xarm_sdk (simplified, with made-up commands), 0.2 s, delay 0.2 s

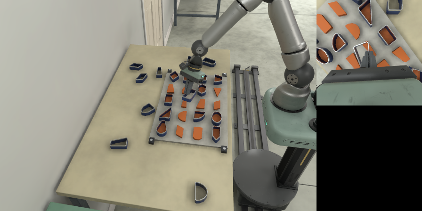R 526 38 81, 20 29 -94, 83 -55 1, 1. Base. Camera 441 1004 915, 17 -70 -69, -98 -19 -5
arm.set_servo_cartesian([525.6, 37.6, 81.1, 179.7, -20.6, 56.5])
arm.set_gripper_position(12)
base.move(0.0, 0.0, 0.0)

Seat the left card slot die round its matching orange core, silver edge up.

arm.set_servo_cartesian([476.1, 44.0, 70.3, 180.1, -20.5, 72.9])
arm.set_gripper_position(0)
